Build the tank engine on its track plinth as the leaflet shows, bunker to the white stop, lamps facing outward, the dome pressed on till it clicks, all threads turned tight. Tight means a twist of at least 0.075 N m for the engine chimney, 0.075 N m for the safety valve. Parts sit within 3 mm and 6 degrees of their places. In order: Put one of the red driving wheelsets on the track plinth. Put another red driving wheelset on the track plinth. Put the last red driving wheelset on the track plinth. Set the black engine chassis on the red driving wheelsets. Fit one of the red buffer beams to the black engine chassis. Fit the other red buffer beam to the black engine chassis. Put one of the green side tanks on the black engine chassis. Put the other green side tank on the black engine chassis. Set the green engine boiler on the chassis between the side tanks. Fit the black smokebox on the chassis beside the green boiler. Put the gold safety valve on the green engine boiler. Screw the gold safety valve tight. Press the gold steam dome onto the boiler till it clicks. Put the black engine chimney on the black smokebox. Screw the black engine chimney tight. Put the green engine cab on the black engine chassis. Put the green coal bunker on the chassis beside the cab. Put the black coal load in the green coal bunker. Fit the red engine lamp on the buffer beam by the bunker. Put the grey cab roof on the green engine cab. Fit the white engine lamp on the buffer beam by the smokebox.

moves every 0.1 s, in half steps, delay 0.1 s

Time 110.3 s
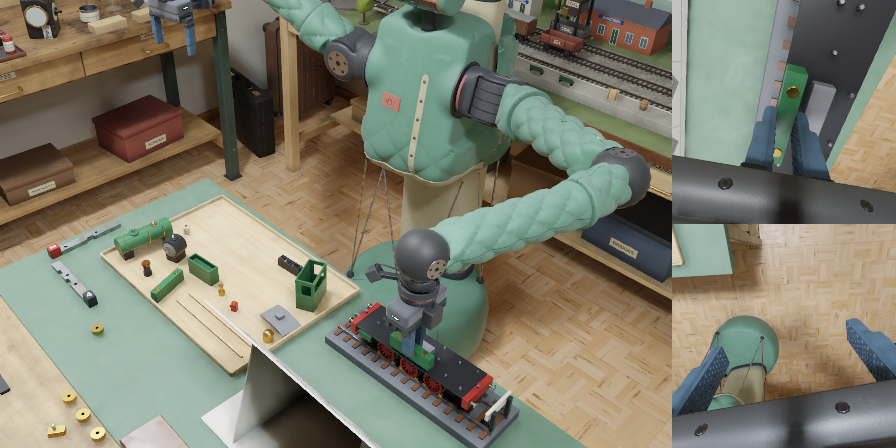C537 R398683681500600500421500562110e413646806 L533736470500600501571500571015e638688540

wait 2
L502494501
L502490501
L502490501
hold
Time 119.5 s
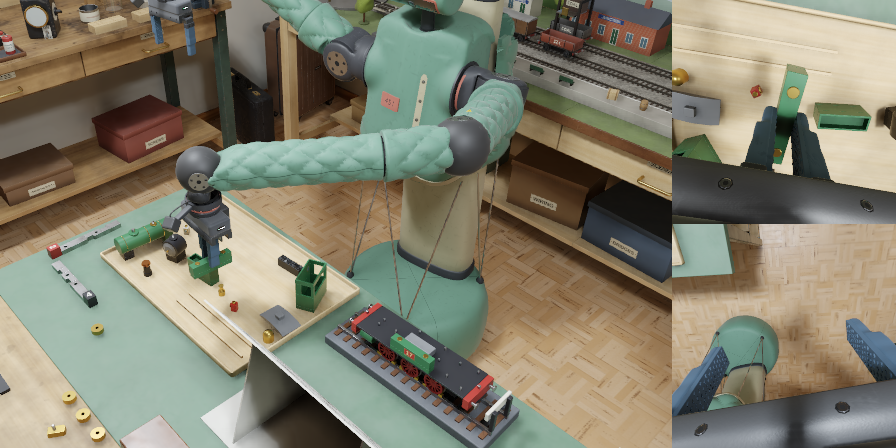C537 R398683681500600500421500562110e413645806 L439731525500600499440501580015e564675548

L610480456502542501500e588504476
L614482453502544501500
L616482454500544500500
L614488453501544498500
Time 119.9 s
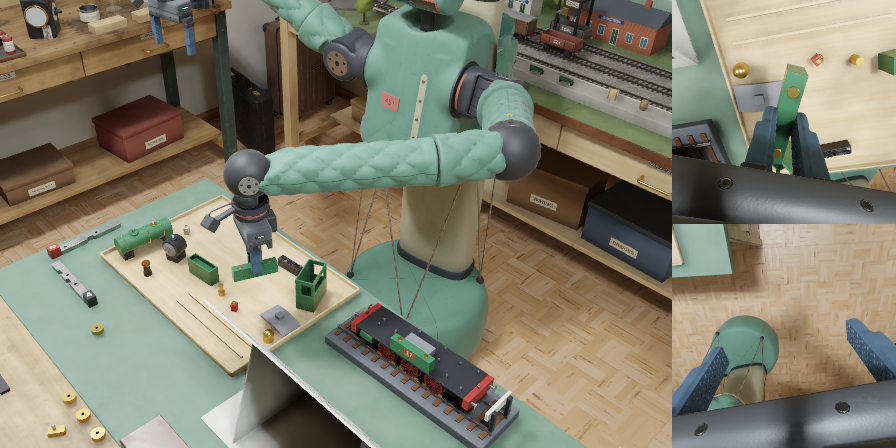C537 R398683681500600500421500562110e413646806 L462727515499600500469500595015e587674542

L611490454501542498500
L614492453501544498500e580514493
L615494456500544500500e583514496
L612496457500542500500e580518499
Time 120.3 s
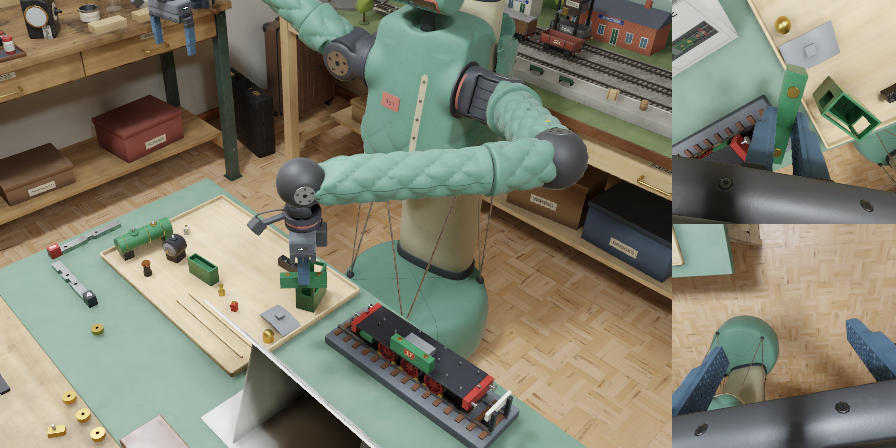C537 R398683681500600500421500562110e413646806 L486725504500600500501500600015e609677539

L613498455500542500500e577522500
L611498454500542500500e573522503
L613502455500542500500e573526505
L612506457501542498500e569528507
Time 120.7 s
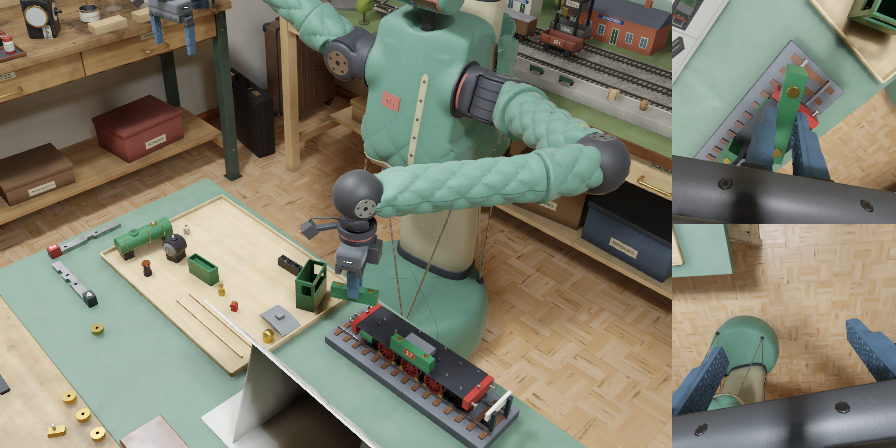C537 R398683681500600500421500562110e413646806 L510725494500600500533501594015e629681540

L613508455501544498500e566524510
L603510457500540500500e559520511
L588514466500534500500
L564518476500524500500
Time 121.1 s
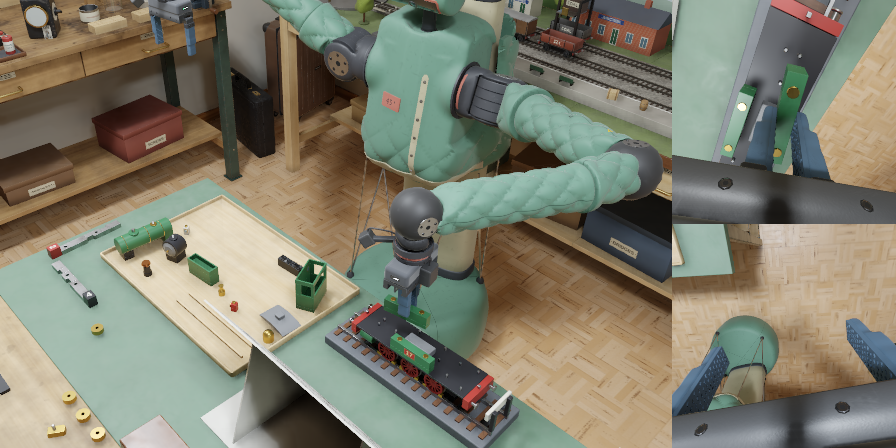C537 R398683681500600500421500562110e413646806 L531727485500600500558500581015e646685542

L539518487500514500500
L519510493498508499500
hold
hold
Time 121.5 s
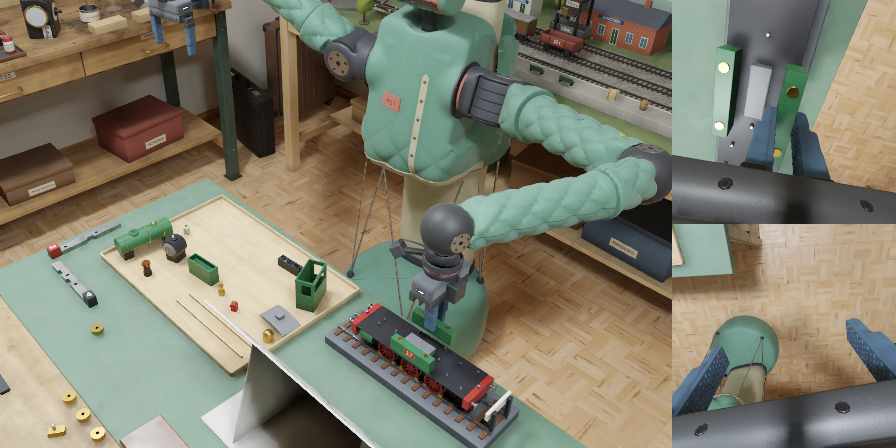C537 R398683681500600500421500562110e413646806 L543731480500600500571500571015e653689544

hold
hold
hold
L498498504
hold
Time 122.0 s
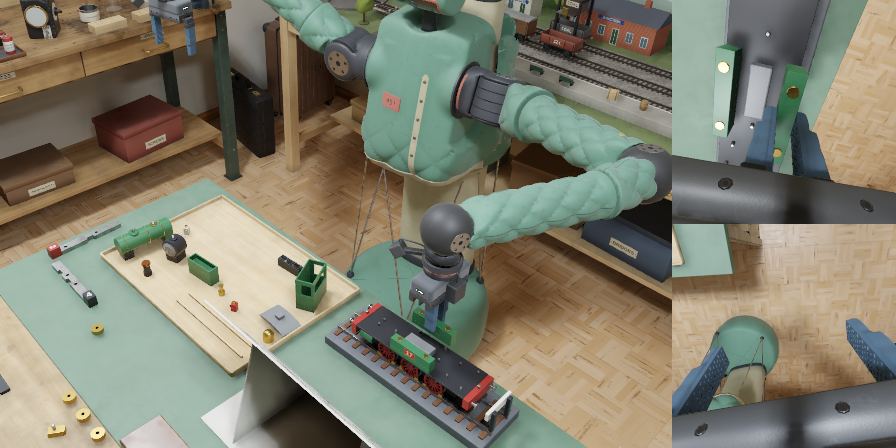C537 R398683681500600500421500562110e413646806 L543731480500600500571500571015e653689544

hold
L501496503
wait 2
L502500501
L502506501
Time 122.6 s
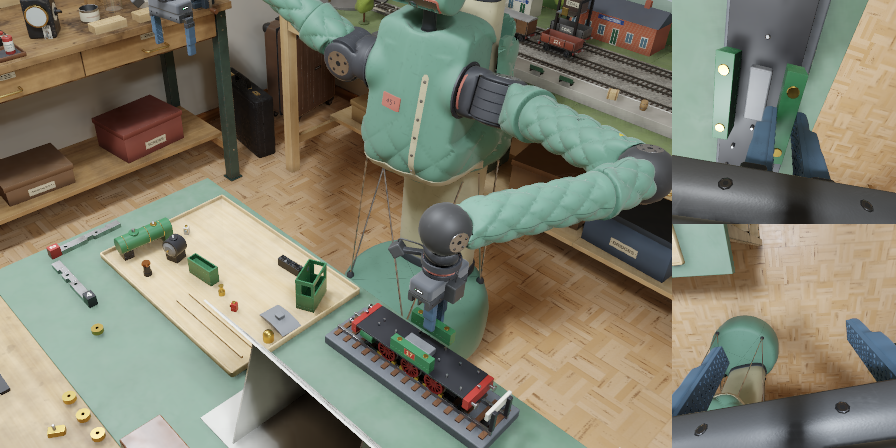C537 R398683681500600500421500562110e413646806 L543732480500600500571500571015e652689544

L502508501
L504508502
L504508502
L502508501
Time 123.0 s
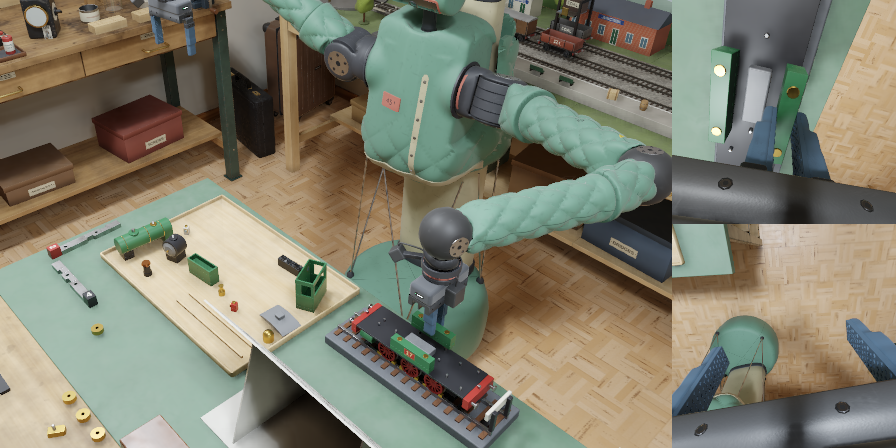C537 R398683681500600500421500562110e413646806 L543734480500600500571500571015e653690544

L499508502
L501508503
L501508503
L501496503
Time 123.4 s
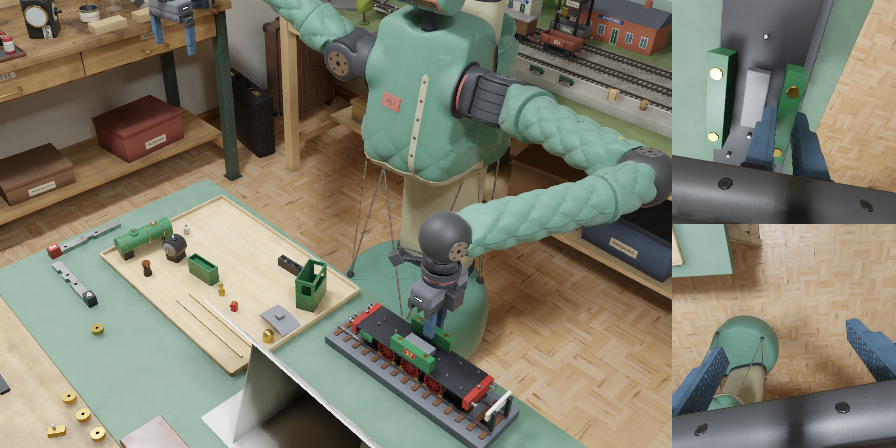C537 R398683681500600500421500562110e413646806 L543736480500600499571501571015e653690544

L502496501
hold
hold
hold
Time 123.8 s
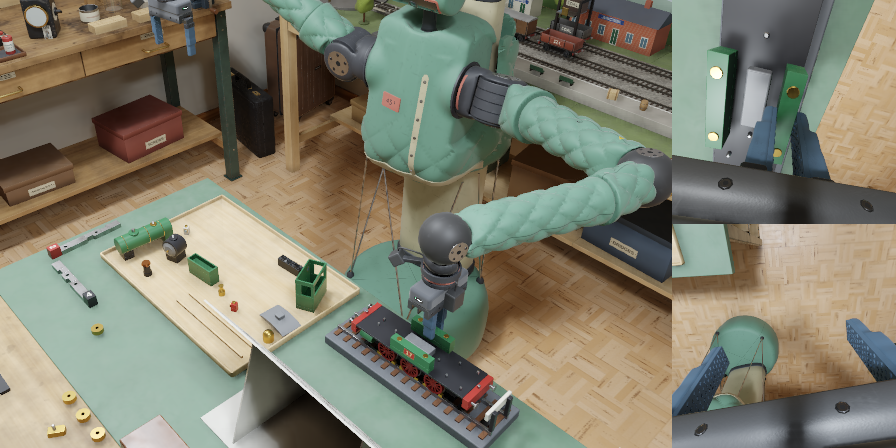C537 R398683681500600500421500562110e413646805 L543736480500600500571500571015e653691544

hold
L501492503
L502490501
hold
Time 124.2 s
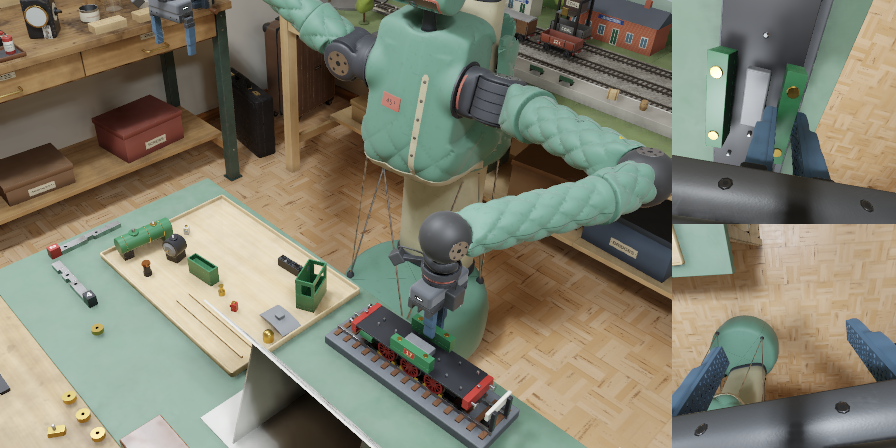C537 R398683681500600500421500562110e413646806 L543735480500600500571500571015e653691544

hold
L501496503
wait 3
L502500501
L502506501501500498500
L501508503
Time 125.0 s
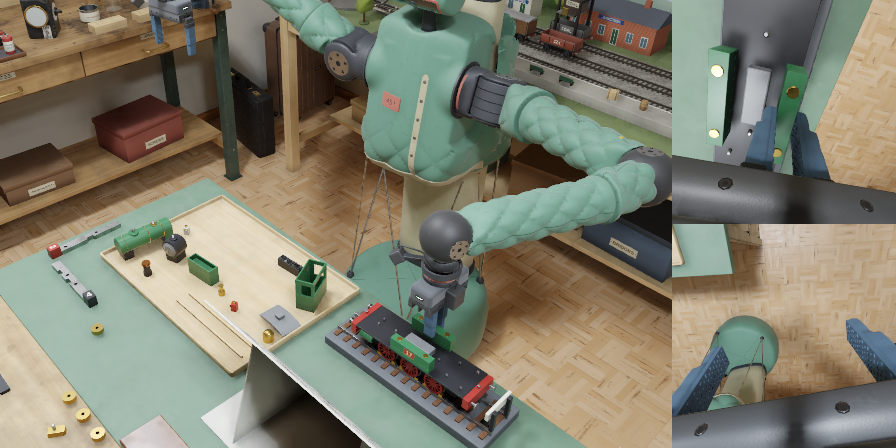C537 R398683681500600500421500562110e413646806 L543735480500600500571500571015e653690544

L501508503
L502508501
L502506501
L501496503
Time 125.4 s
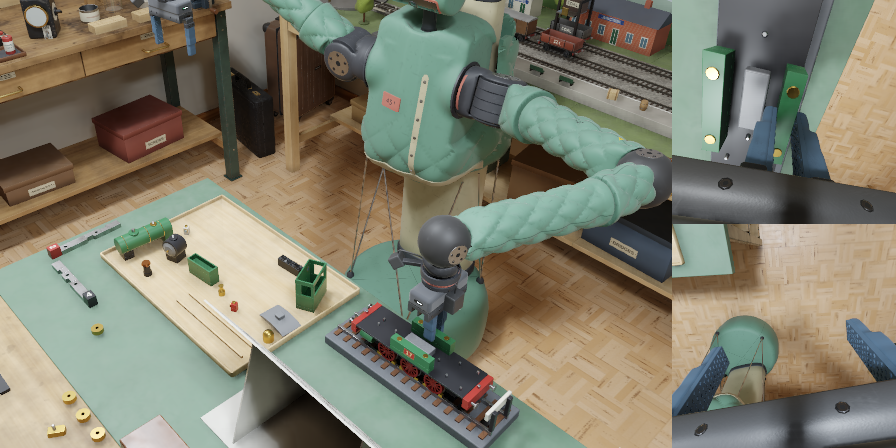C537 R398683681500600500421500562110e413646806 L544737480501600500571500571015e653691543

hold
hold
hold
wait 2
L502496501500500500510
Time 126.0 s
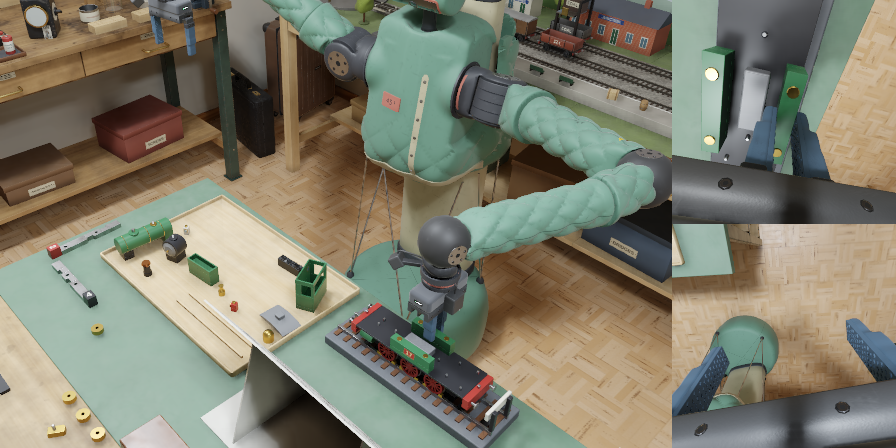C537 R398683681500600500421500562110e413646806 L543738480501600500571500571015e653691543

hold
L501498503
hold
hold
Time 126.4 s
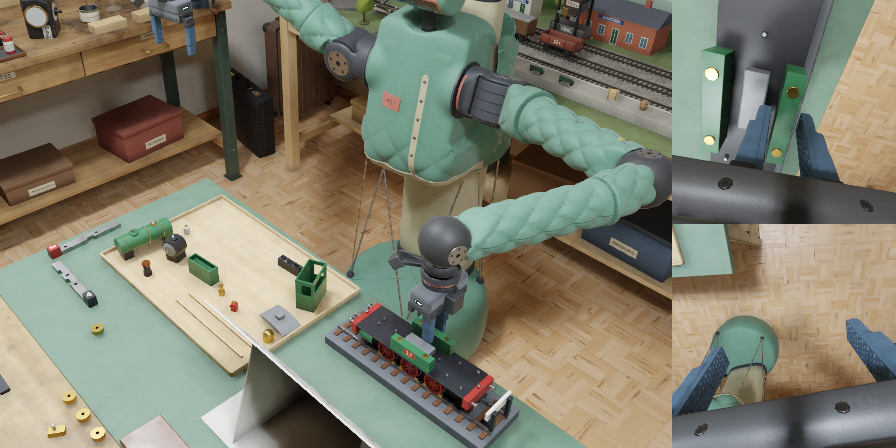C537 R398683681500600500421500562110e413646806 L544738480501600500571499571025e653691543

hold
L499478502
L493460506499498502500
L469450521499492502500
L443448538500484500500
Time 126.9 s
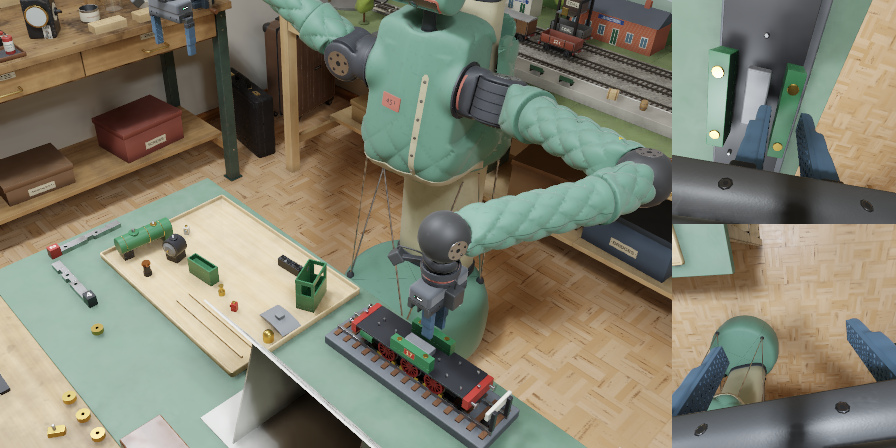C537 R398683681500600500421500562110e413646806 L543734480500600500570500571025e652690544

L418456550501478498500e434474485
L402464561500474500500e423470485
L398474565500472500500e421476486
L398480565500472500533e414476487
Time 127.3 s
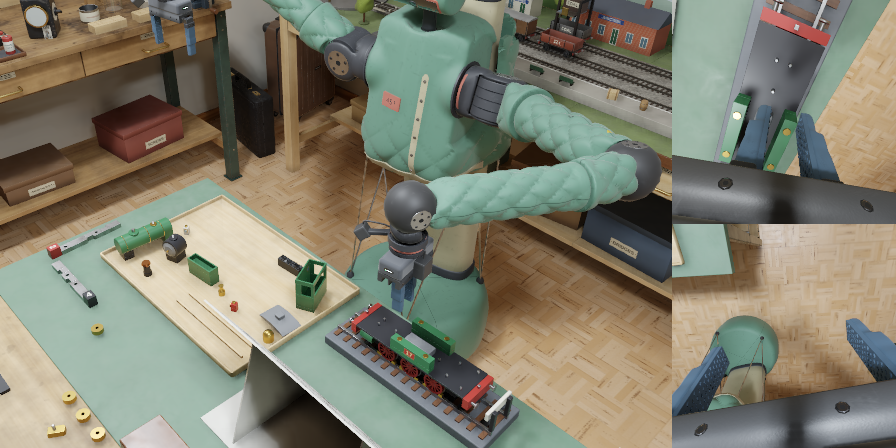C537 R398683681500600500421500562110e413646805 L527725490500600500559500581025e641684541

L396484565500472500500
L396486565499472502500
L398490564499472502500
L401492563500472500500e407484497
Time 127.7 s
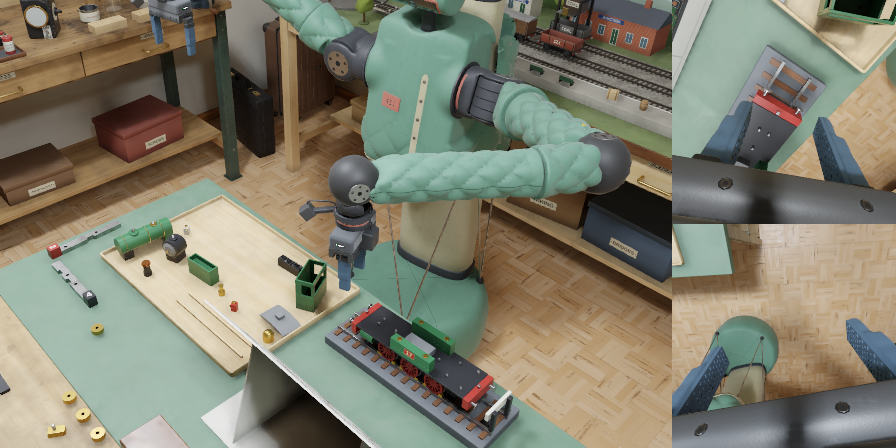C537 R398683681500600500421500562110e413646806 L503722505501600500540500592058e624679540

L396494565502472501500e399482500
L398496565501472503500e400488503
L398498564499472502500e398490506
L401498563500472500500e394490511
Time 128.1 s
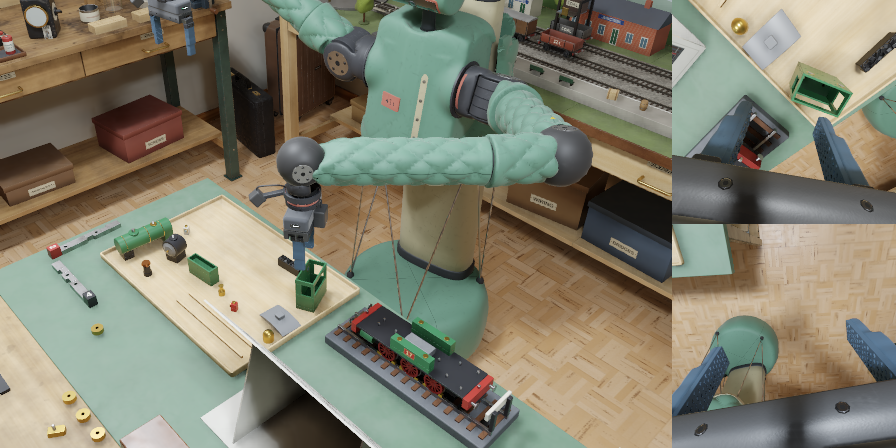C537 R397683681500600500421500562110e413646806 L481721519500600500519500598058e605675540

L398500565500472500500e390492516
L398502565499472502500e391496518
L396502565499470502500e386498523
L396504565499470502500e386502527
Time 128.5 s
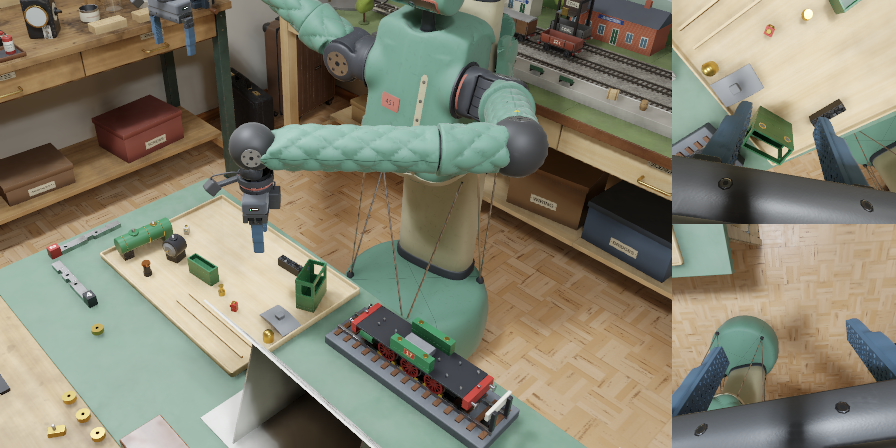C537 R397683681500600500421500562110e413646806 L458722532501600500498500600058e584672543

L401508563499472502500e389506531
L400508564500474500500e386504538
L398508565500472500500e383506545
L396510565499472502500e383512550
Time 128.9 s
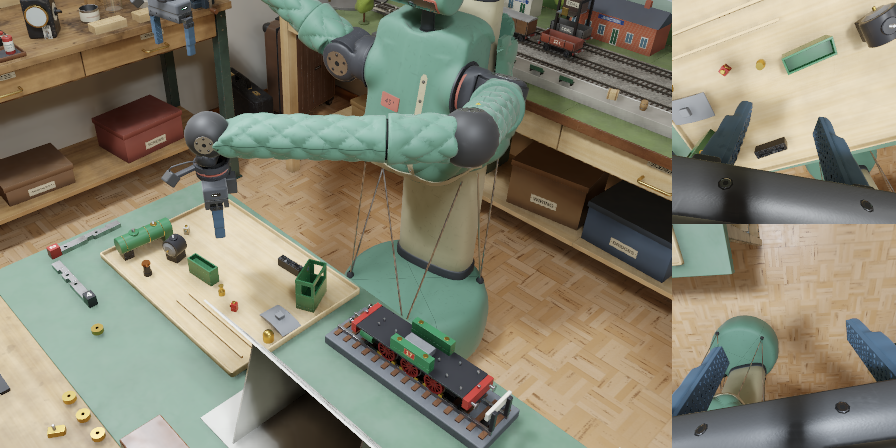C537 R397683681500600500421500562110e413645806 L438723545500600500479500598058e562671550

L399512562499472502500e386518553
L401514563499472502500e385518560
L401518563499472502500
L401522563499472502500
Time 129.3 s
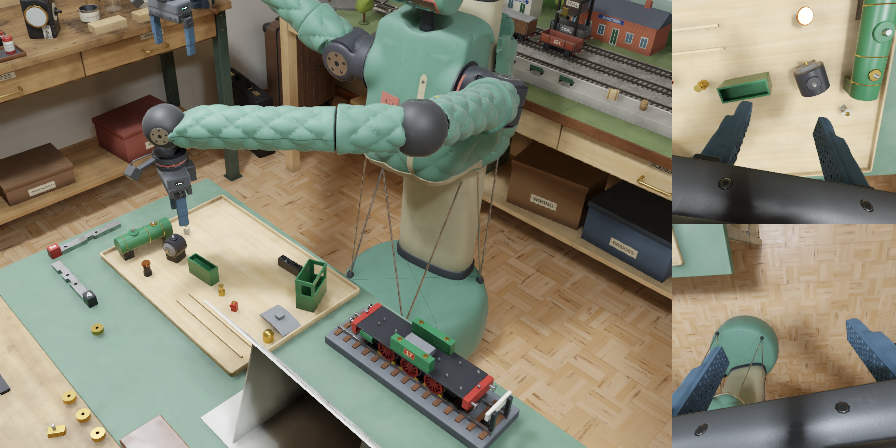C537 R397683681500600500421500562110e413645805 L415727559501600500459500591058e540672561

L411528556499476502500
L426532546499480502500
L450532532499486502500
L477528516499492502500
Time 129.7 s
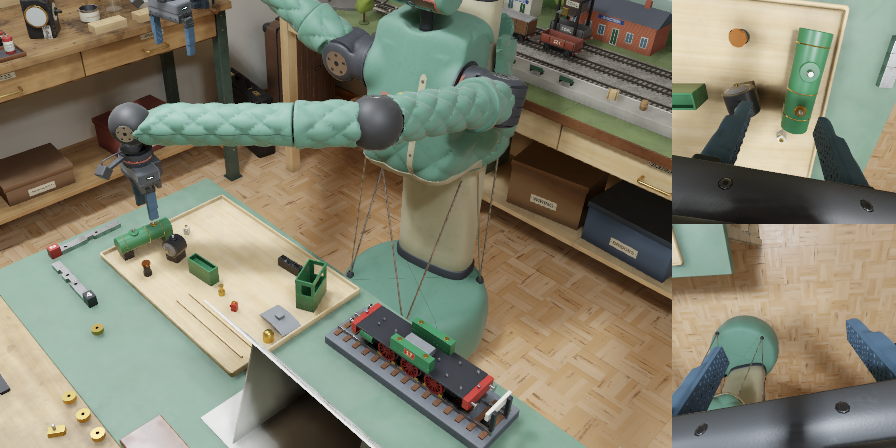C537 R397683681500600500421500562110e413645805 L392734573500600500440500580058e520677575

L493514506
hold
hold
L504498502
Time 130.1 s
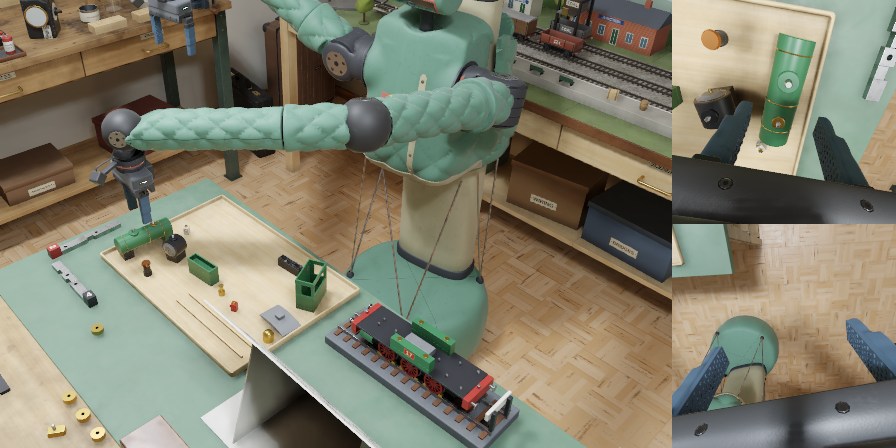C537 R398683681500600500421500562110e414645805 L389738575500600500437500578058e516679577

L504500502
L504516500
L506534501
L506554501
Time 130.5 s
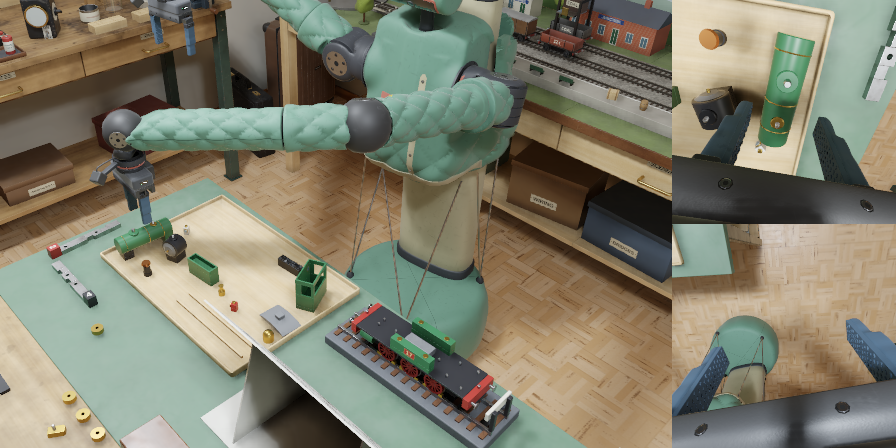C537 R397683681500600500421500562110e413645805 L388738575500600500438500578058e516680577

L504560500
L502548501
L504534502500500500460
L504516502500500500460
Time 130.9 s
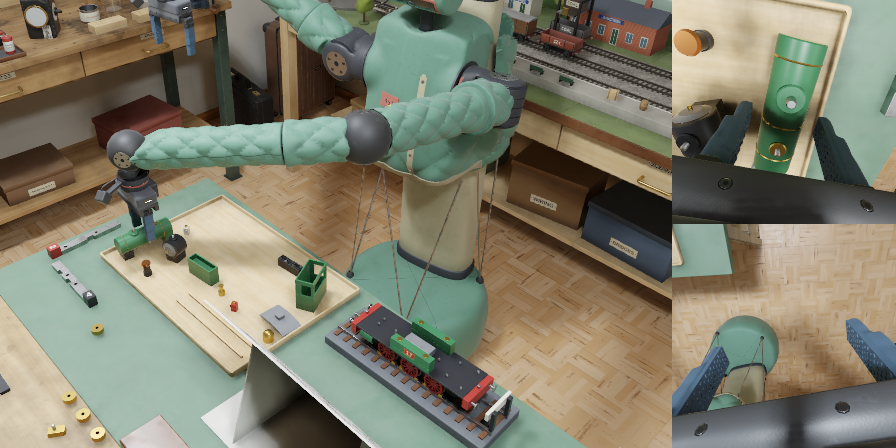C537 R397683681500600500421500562110e413645805 L389751575500600500438500578058e516686575

L504502500500500500460
L504496500500500500460
L504496502500500500490
L502496501500500500490
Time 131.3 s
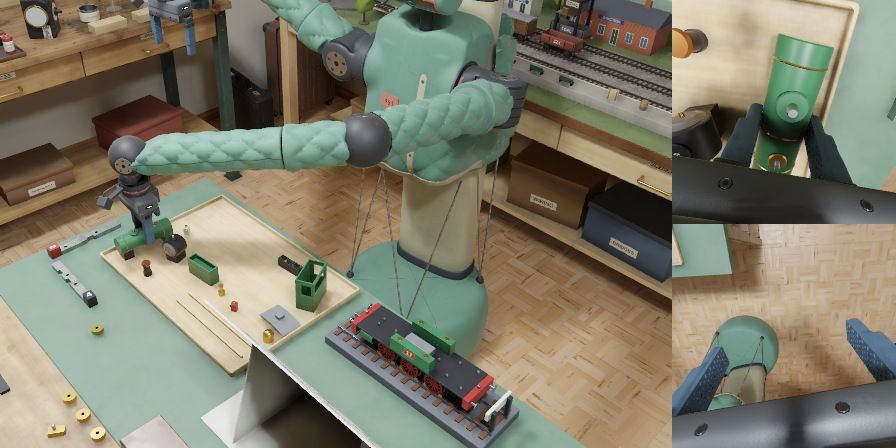C537 R398683681500600500421500562110e413645805 L389754575500600500438500578040e516687575

L502496501500500500490
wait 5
L504496500
L507496499
hold
hold
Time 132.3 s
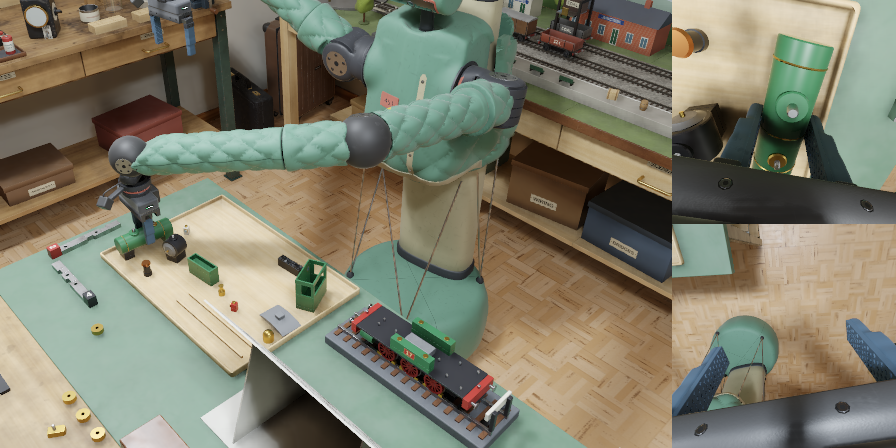C537 R397683681500600500421500562110e413645805 L389754575500600500438500578039e516687574

hold
L502476501
L504454500
L511428496
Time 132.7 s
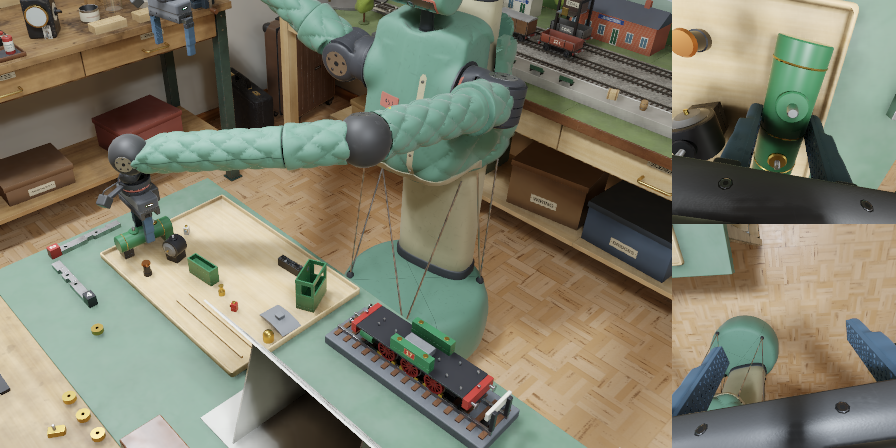C537 R397683681500600500421500562110e413645805 L389751575500600500438500578039e517686575

L522414490500504500500
L548412471500514500500
L574424453500520500500e553466467
L594436438500524500500
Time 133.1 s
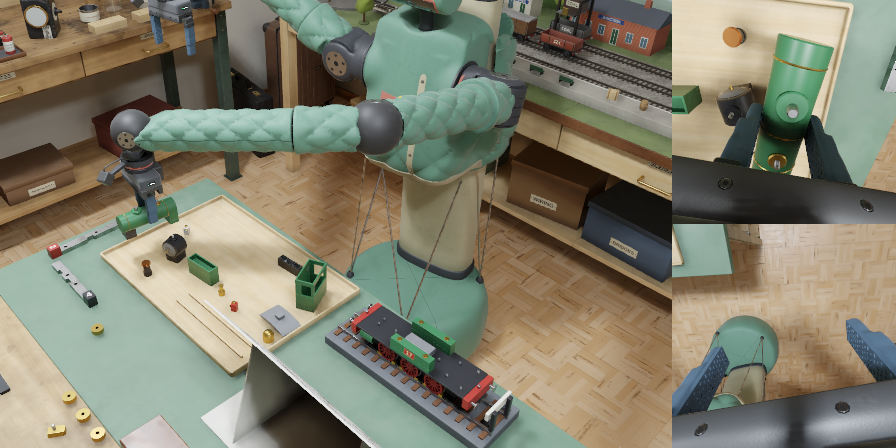C537 R397683681500600500421500562110e413645805 L396735571500600500443500582039e522678572

L602450436500528500500
L602462435500530500500
L602468435501528498500
L609470431501530498500
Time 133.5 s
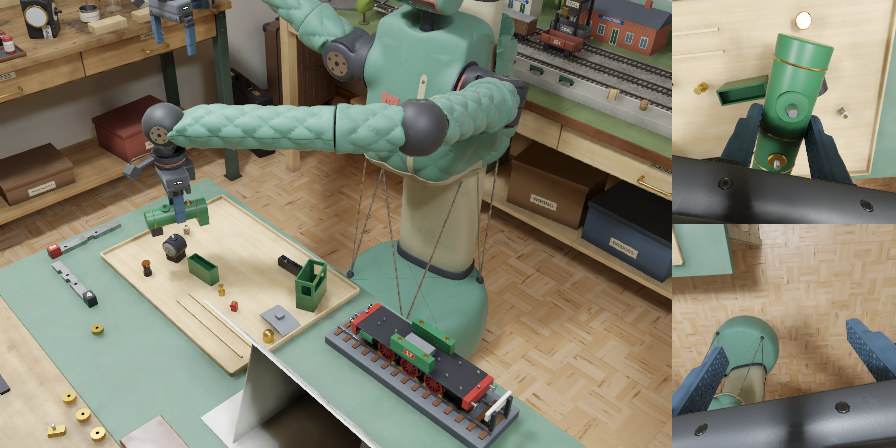C537 R398683681500600500421500562110e413645805 L417726557500600499461501592039e542671560

L608474433500530500500
L609478429500530500500e588504461
L608482433501530498500e583506468
L608484433501530498500e581510471
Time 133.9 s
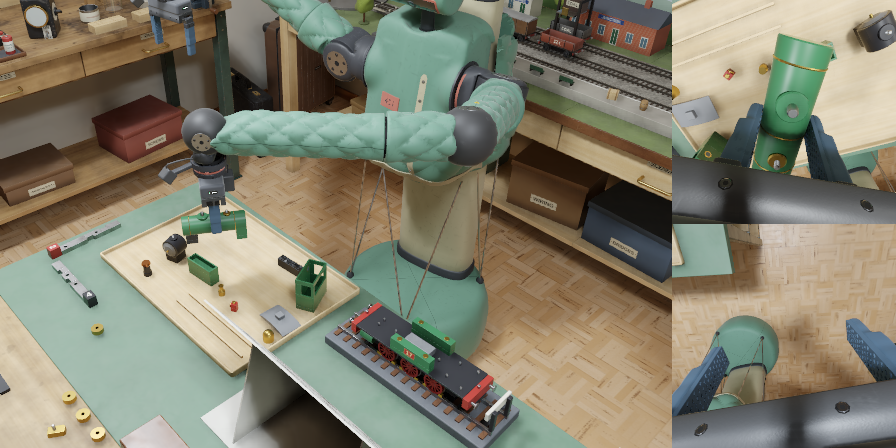C537 R398683681500600500421500562110e413645806 L437721543500600499480501598039e564670549

L606486432500530500500e582514474
L609488431500530500500e583516476
L610488432500530500500e584518479
L609490431500528500500e580518484
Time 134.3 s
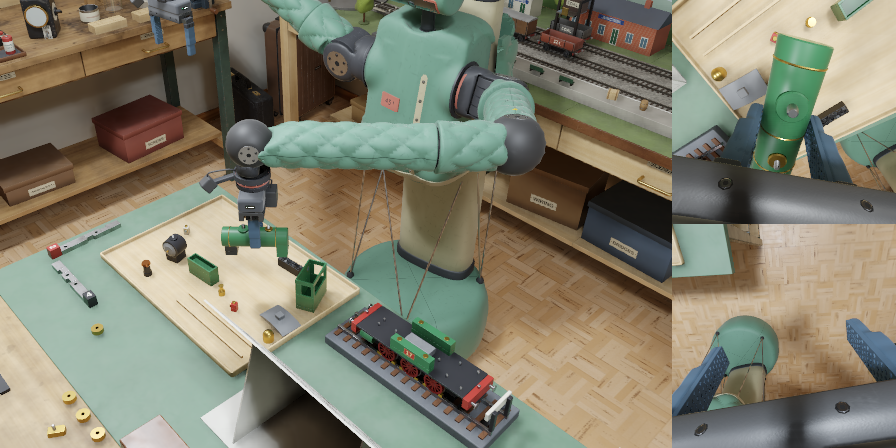C537 R398683681500600500421500562110e413646806 L459719528500600499503501600039e586671543

L606490432501528498500e574520488
L609492431501530498500e575522490
L605494434500530500500e571520493
L609496431500530500500e572520496
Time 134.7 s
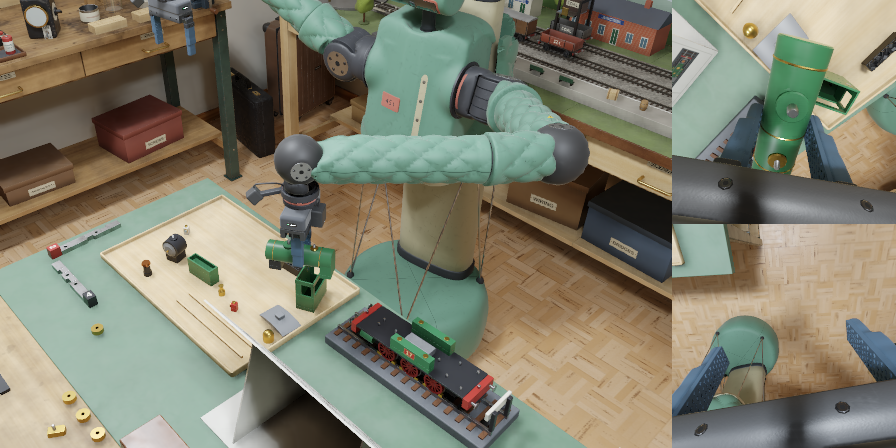C537 R398683681500600500421500562110e413646806 L482718513500600500525500597039e606675540

L608498433500528500500e567520498
L605500434500528500500
L605502434500530500500
L609504431500530500500
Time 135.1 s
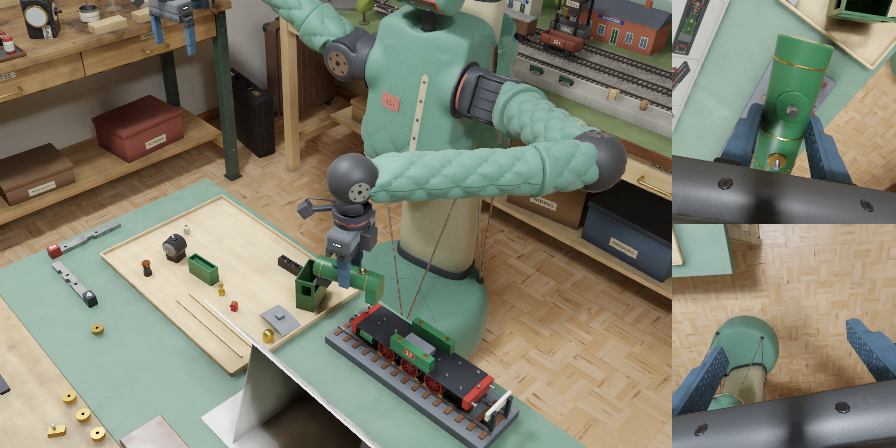C537 R398683681500600500421500562110e413646806 L508719496500600500548500587039e624679540

L605506434500528500500e553520504
L599510437500526500500e546516506
L587512445498524499500
L564516461498518499500
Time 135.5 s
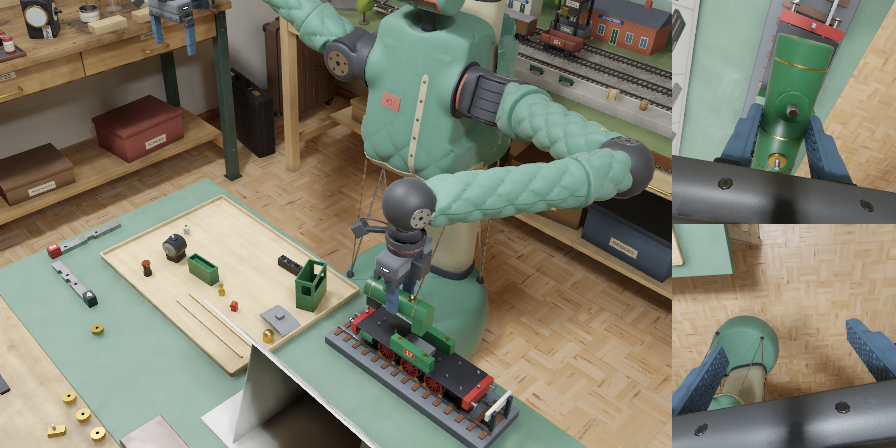C537 R398683681500600500421500562110e413646806 L530722482499600500566500575039e639683541

L536514479500510500500
L517508492501504498500
L504500500
hold
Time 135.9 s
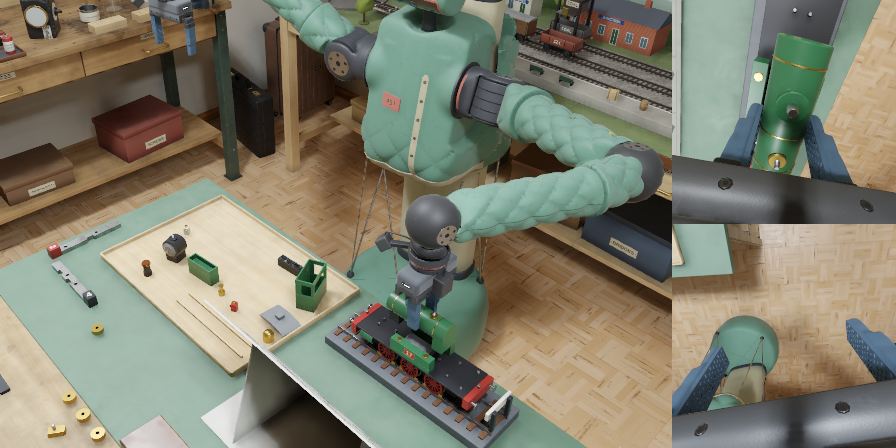C537 R398683681500600500421500562110e413646806 L537725477500600500571500571039e644686542

hold
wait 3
L498496504
hold
hold
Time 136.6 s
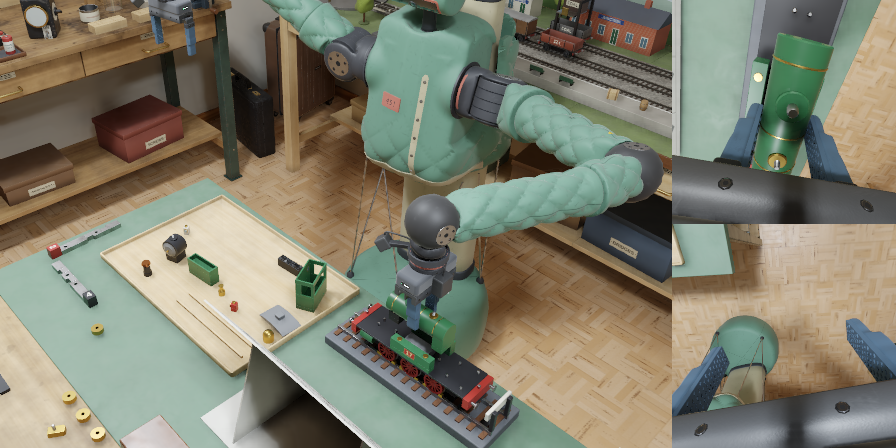C537 R398683681500600500421500562110e413646806 L537725477500600500571500571039e644686542

hold
L502498501
L501502503
L499506502
L499506502
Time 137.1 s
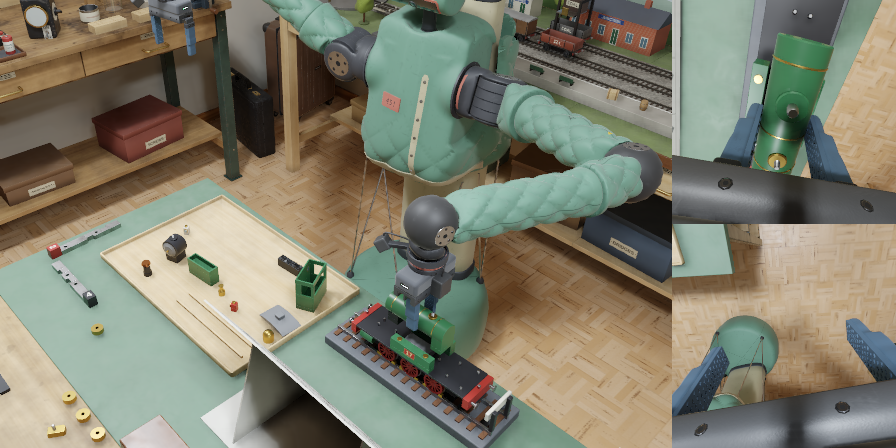C537 R398683681500600500421500562110e413646806 L536726477500600500571500571039e644686542

L500506500499502502500
L502506501
L501506503
L501506503
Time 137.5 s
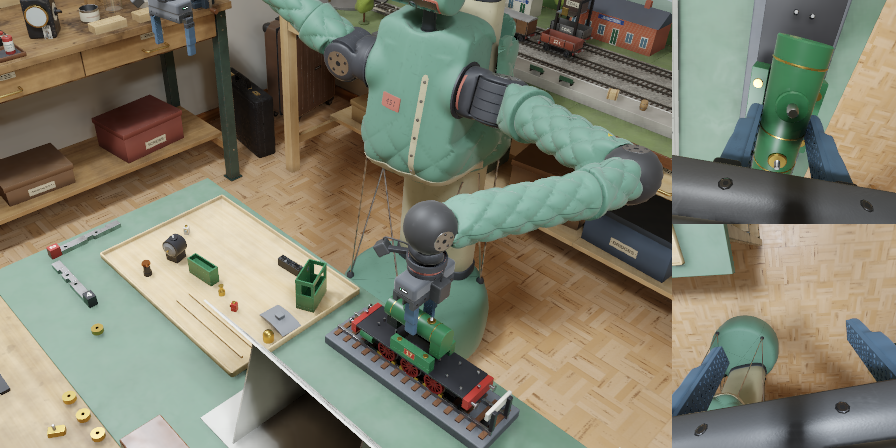C537 R398683681500600500421500562110e413646806 L536728477500600500571500570039e645688542

L501506503
L502506501
L502506501
L501506503
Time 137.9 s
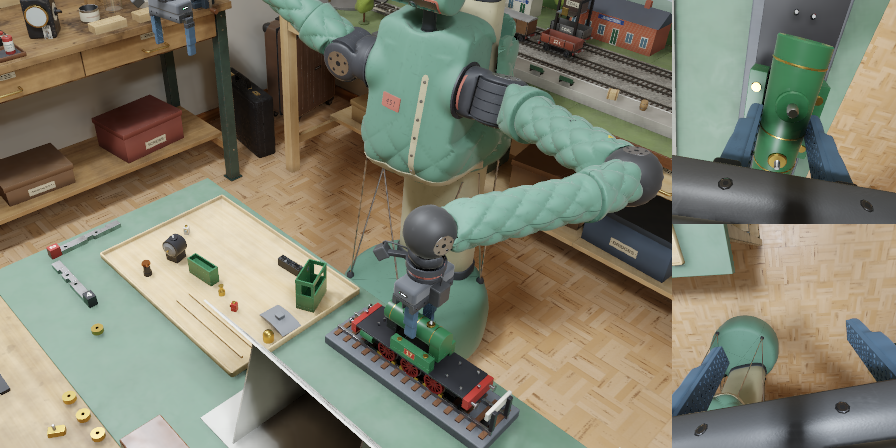C537 R398683681500600500421500562110e413646806 L536731477500600500571500570039e645689542

L501506503
L501506503
L501506503
L502506501
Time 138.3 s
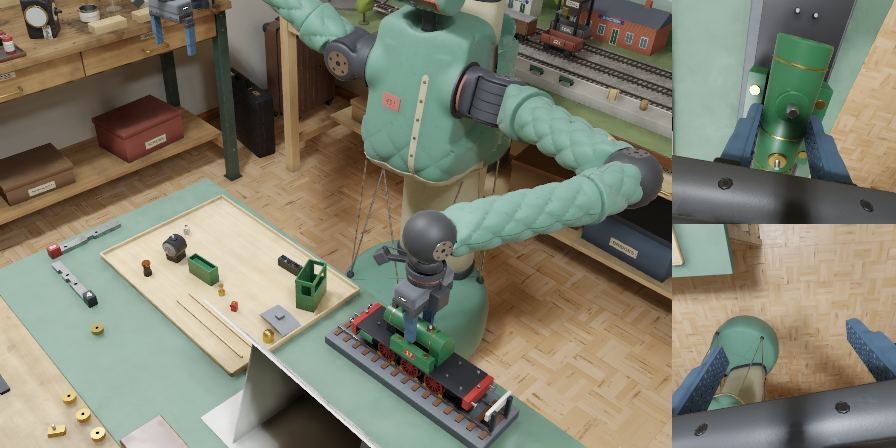C537 R398683681500600500421500562110e413646806 L536733477500600500571500570039e645690541

L502508501
L501504503
L501496503
hold
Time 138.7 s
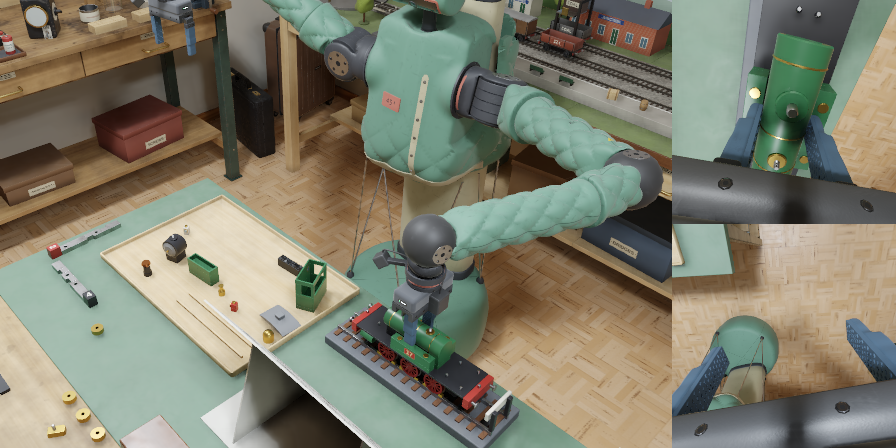C537 R398683681500600500421500562110e413646806 L536735477499600500571501570040e645690541

hold
hold
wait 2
L501496503500500500513
hold
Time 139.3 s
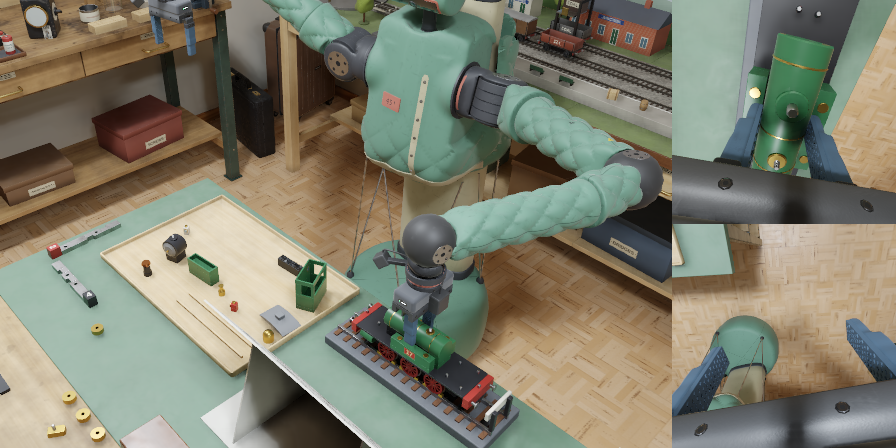C537 R398683681500600500421500562110e413646806 L536735477500600500571500570039e645690541

hold
hold
hold
L499482502
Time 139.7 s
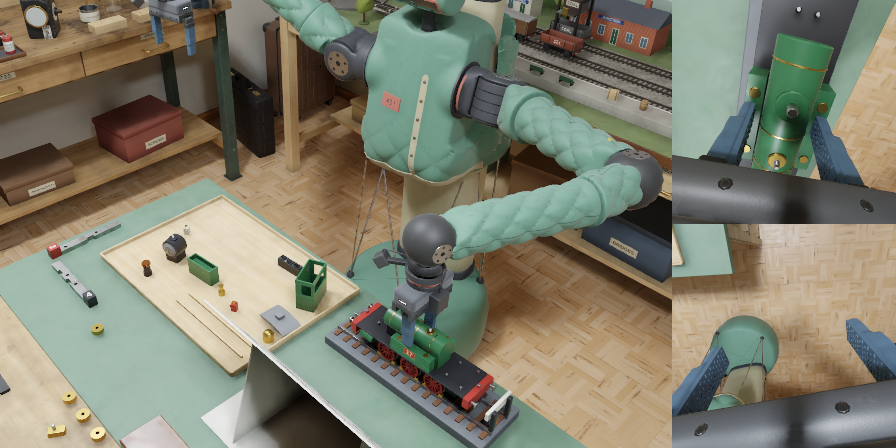C537 R398683681500600500421500562110e413646806 L536735477500600500571500570052e645690541

L497462503500498500500
L479442517500490500500
L456432535500480500500
L428438553500470500500
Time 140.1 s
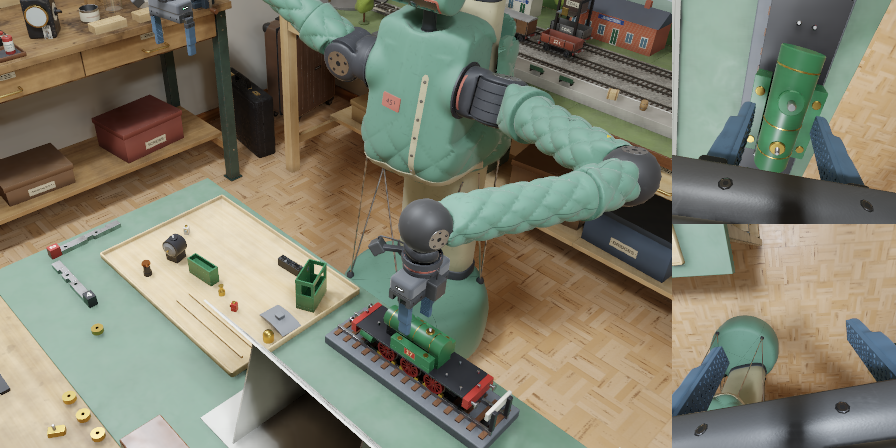C537 R398683681500600500421500562110e413646806 L533726479499600500567500574052e644688541

L410456562500464500500e427466491
L398472570500460500500
L402482570500458500509
L401488571500458500500
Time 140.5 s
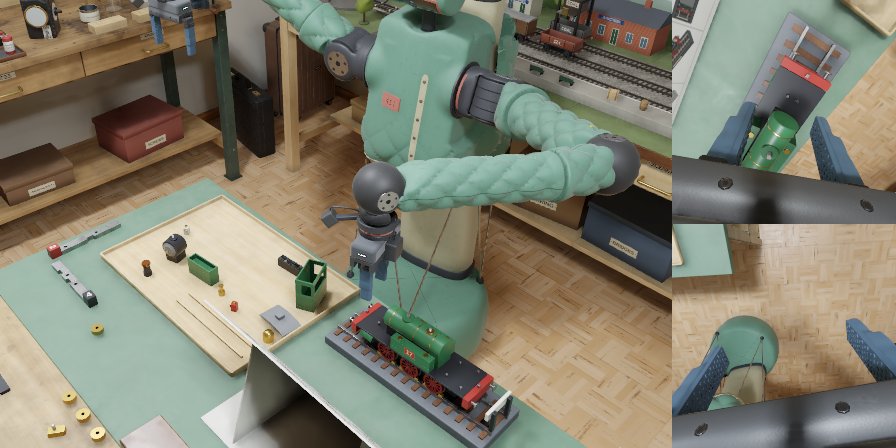C537 R397683681500600500421500562110e413646806 L513718493500600500545500589052e631681540

L399492572500458500500
L400498571500458500500e409482498
L400502569500458500500e411484501
L402504570499458502500e407490501
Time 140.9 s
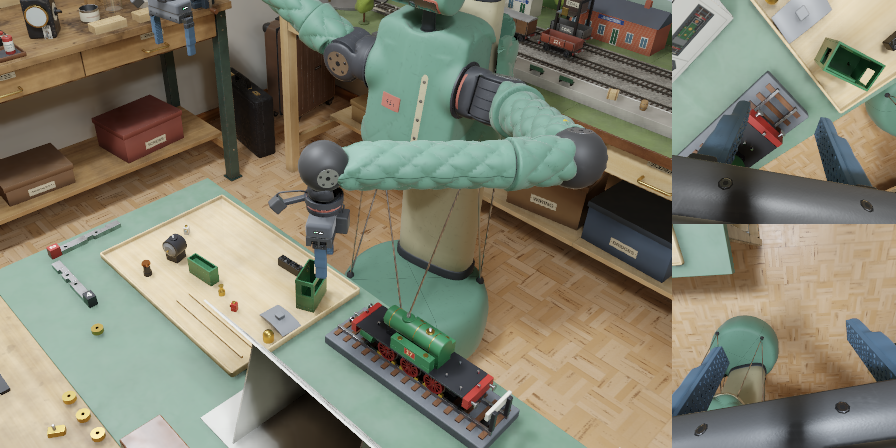C537 R397683681500600500421500562110e413646806 L491717508501600500514500599061e615677540

L400508571499458502500e403488506
L403508568499460502500
L403510568501460503500
L400514571502458501500
